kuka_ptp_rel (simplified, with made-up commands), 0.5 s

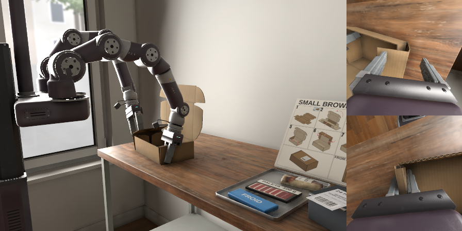R joints -3 66 22 66 2 46 2, 438 -162 21, -34 0 -94, -1 100 0, 16. L joints 5 38 37 87 50 29 -51, 433 135 99, 0 -38 -93, -1 93 -38, 91. Torso joints 859. Base. Camera -128 -1233 411, 49 86 -16, 87 -50 -3

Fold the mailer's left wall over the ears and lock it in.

R: GRIP(0.0)
L: PTP_REL {A1 -8.74, A2 4.14, A3 -4.78, A4 0.29, A5 -5.55, A6 -2.81, A7 14.06}
L: GRIP(62.8)
